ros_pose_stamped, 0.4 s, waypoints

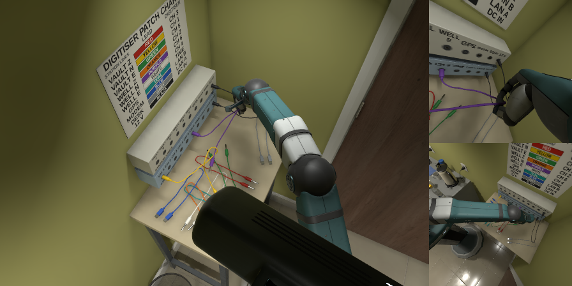R 598 497 1116, 0 1 -100, 75 66 1, 0, tips 18 40 106, 19 50 107, 6 45 63. Base. Camera -107 192 2004, 49 29 -82, 46 -89 -4
pose: {position: {x: 0.5976, y: 0.4968, z: 1.1163}, orientation: {x: -0.413, y: -0.911, z: -0.003, w: 0.001}}
gripper: {position: 0.0000}
thumb: {thumb_x: 0.0175, thumb_y: 0.0399, thumb_z: 0.1060}
index: {index_x: 0.0195, index_y: 0.0499, index_z: 0.1071}
middle: {middle_x: 0.0064, middle_y: 0.0450, middle_z: 0.0627}
base: {forward: 0.0000, left: 0.0000, turn_left: 0.000}

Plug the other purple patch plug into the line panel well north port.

pose: {position: {x: 0.5962, y: 0.4970, z: 1.1150}, orientation: {x: -0.413, y: -0.911, z: -0.003, w: 0.001}}
thumb: {thumb_x: 0.0185, thumb_y: 0.0482, thumb_z: 0.1013}
index: {index_x: 0.0211, index_y: 0.0424, index_z: 0.1022}
